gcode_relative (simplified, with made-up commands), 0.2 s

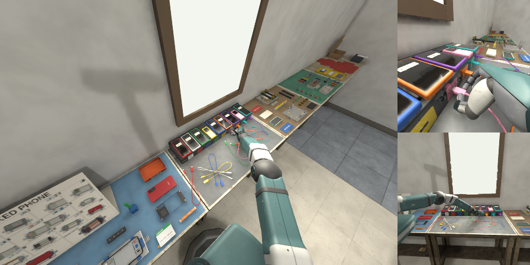R 623 602 19, -4 63 -78, 100 10 3, 5, tips 19 32 108, 18 57 108, 6 45 63. Base. Head 52 50. Camera -12 232 826, 40 51 -77, 79 -62 0

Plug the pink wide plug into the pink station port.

G91 G1 X-0.6 Y5.9 Z-0.3 A-0.3 B0.2 C0.3 S0.0
